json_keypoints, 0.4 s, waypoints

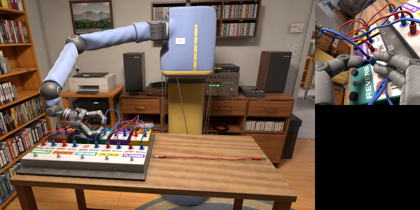R 678 -442 103, -18 89 -41, 83 -9 -55, 20, tips 0 -21 158, 15 20 160, -15 22 160. Base. Camera 1542 -35 537, -94 -13 -33, -13 99 -1
{"arm": {"points": [699.6, -549.6, 152.2, 661.9, -440.6, 113.8, 694.8, -444.0, 92.2], "thumb": [0.0, -21.0, 158.4], "index": [15.2, 19.7, 159.8], "middle": [-15.2, 22.5, 160.2]}, "base": [0.0, 0.0, 0.000]}

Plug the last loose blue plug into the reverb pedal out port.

{"arm": {"points": [682.7, -545.5, 154.2, 662.3, -434.2, 109.4, 701.5, -438.6, 99.1], "thumb": [0.0, -21.2, 158.3], "index": [15.2, 19.6, 160.1], "middle": [-15.2, 24.1, 161.7]}}
